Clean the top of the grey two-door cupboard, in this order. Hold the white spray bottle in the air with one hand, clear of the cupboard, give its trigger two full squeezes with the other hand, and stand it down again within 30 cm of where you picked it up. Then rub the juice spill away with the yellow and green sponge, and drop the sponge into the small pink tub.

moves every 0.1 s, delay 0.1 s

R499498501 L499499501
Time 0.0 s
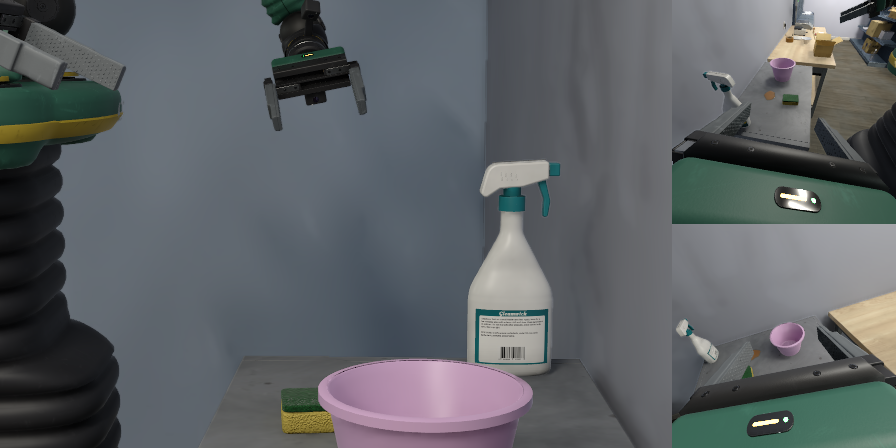C508 R449503489589541479479497402110e397406540 L496519639511545411402519497110e444426686

Le497501508
Le493502519
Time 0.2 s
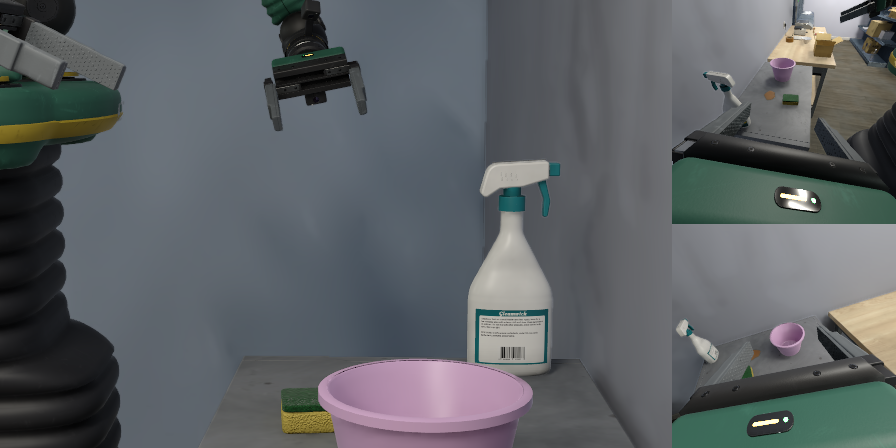C508 R449503489589541479479497402110e397406540 L496519639511545411402518497110e443426687

R498499501 L498498501e489503527
L498498501e488505530
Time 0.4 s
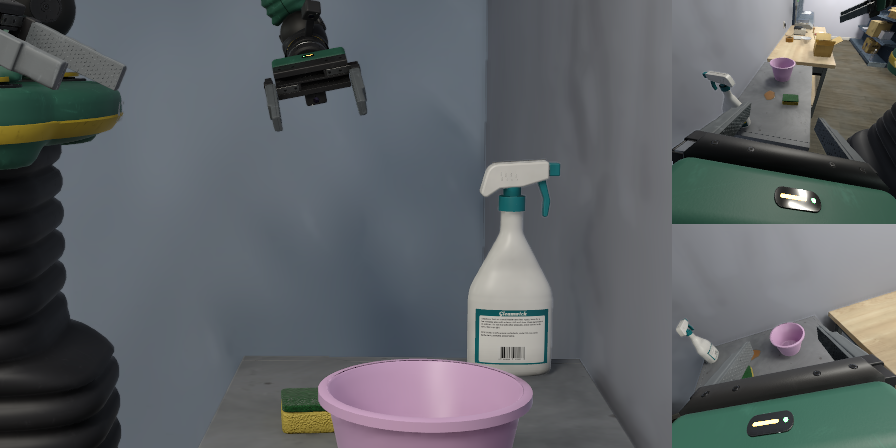C508 R449503489589541479479497402110e397406540 L496519639511545411402518497110e441426693

Le488508531
Le488510530
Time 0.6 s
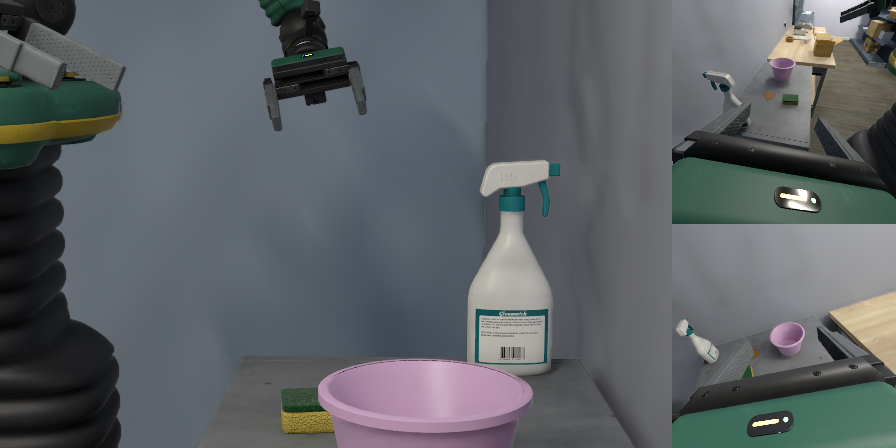C508 R449503489589541479479497402110e397406540 L496519639511545411402518497110e440427696

Le488512530
Le488515530
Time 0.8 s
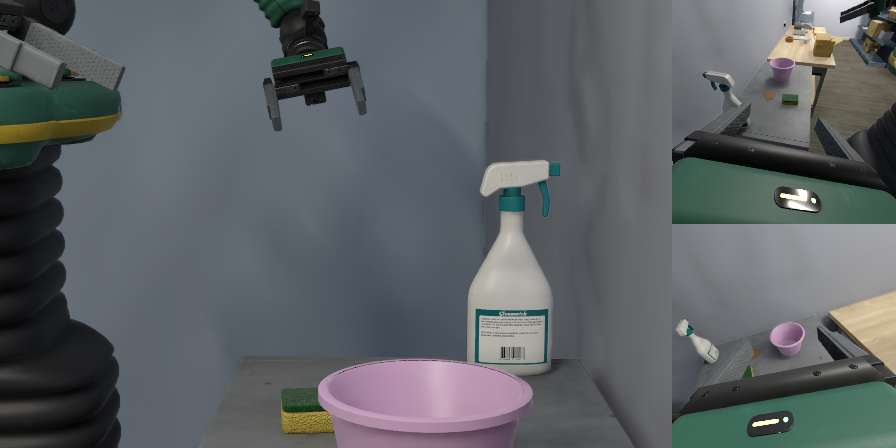C508 R449503489589541479479497402110e397406540 L496519639511545411402518497110e436430705

Le488517529
Le488519528
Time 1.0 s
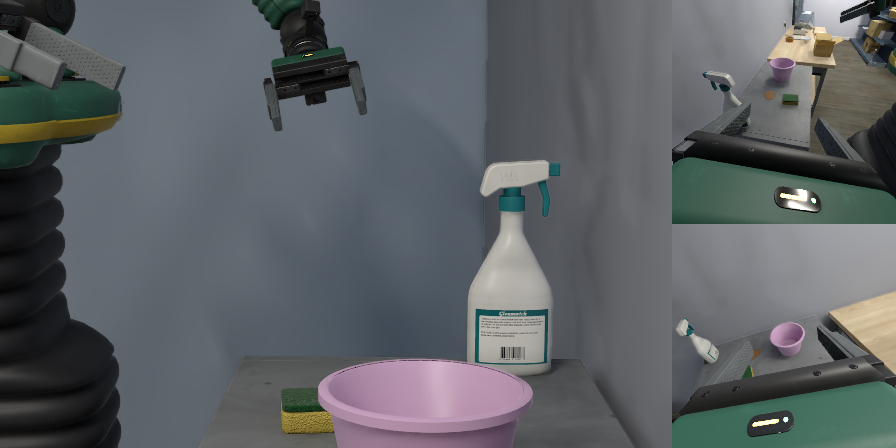C508 R449503489589541479479497402110e397406540 L496519639511545411402518497110e433434712

Le488521527
Le489523526
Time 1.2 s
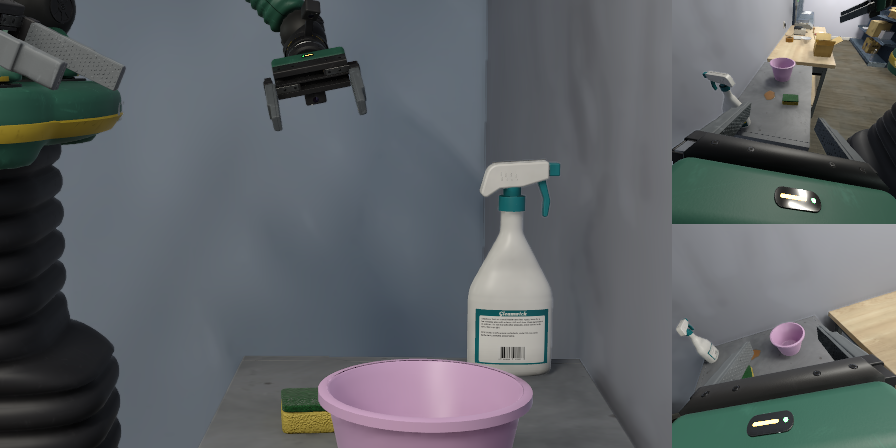C508 R449503489589541479479497402110e397406540 L496519639511545411402519497110e431438717

Le489524524
R500499500 Le490524521
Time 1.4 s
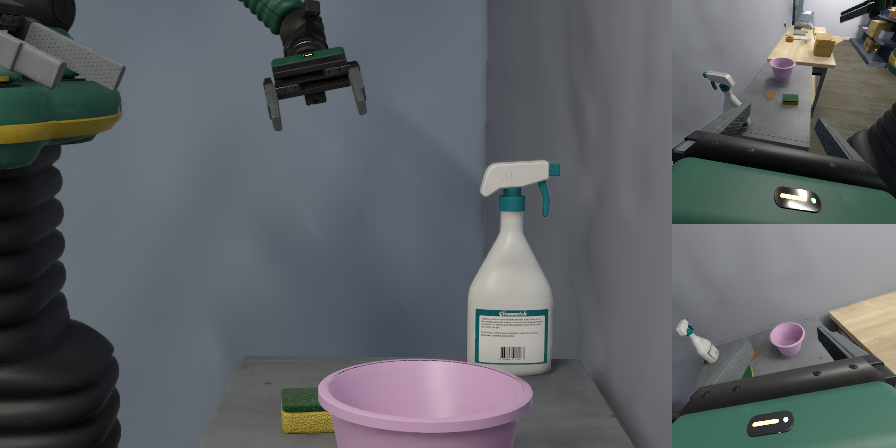C508 R449503489589541479479497402110e397406540 L496519639511545411402519497110e429443723

R503499503500498500500 L501500498500498500500
R508500507500496500500 L503502495500496501500
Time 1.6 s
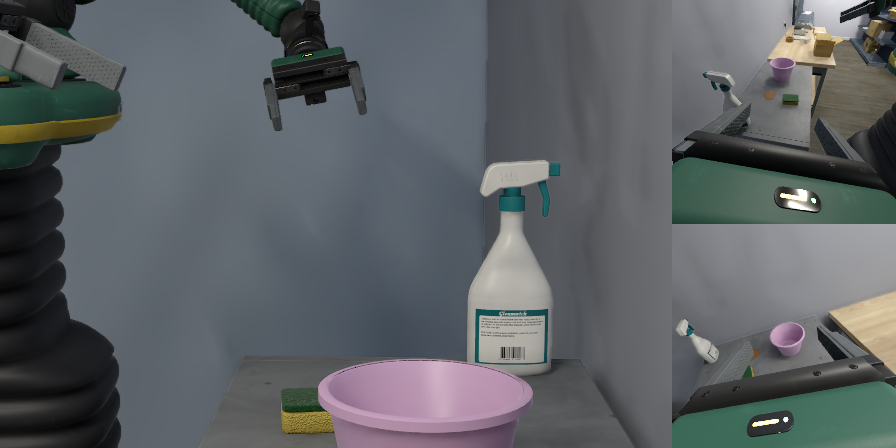C508 R449503490589541480480497402110e397407540 L496519639512545411402519496110e427447725

R517501513500492500500 L506507489500492502500
R526503519500488501500 L509511484500488502500
